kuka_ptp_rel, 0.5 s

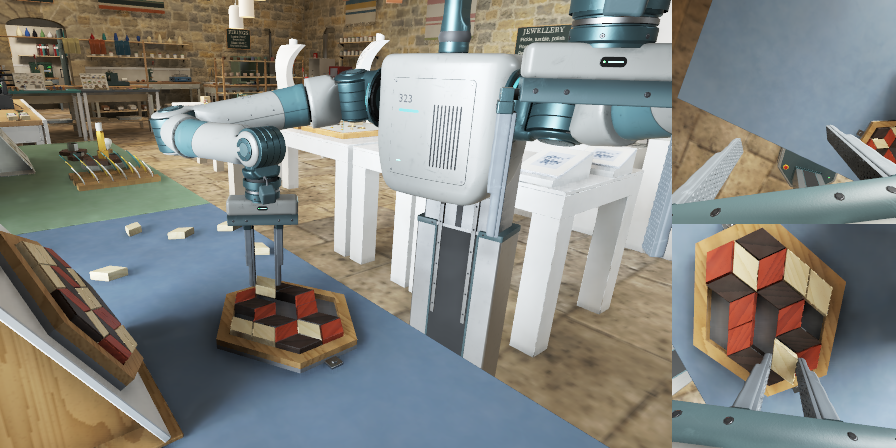R joints 77 40 -87 130 -102 92 42, 447 -150 63, 0 0 -100, 74 -67 0, 38. L joints 108 64 -83 112 -74 108 -105, 506 380 315, 0 0 -100, 40 -92 0, 128. Torso joints 730. Base. Camera 956 475 458, -71 -62 -33, -66 75 2

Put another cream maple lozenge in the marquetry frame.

R: PTP_REL {A1 -1.58, A2 0.21, A3 -1.03, A4 -0.67, A5 -2.13, A6 -0.89, A7 -1.59}
R: GRIP(34.6)
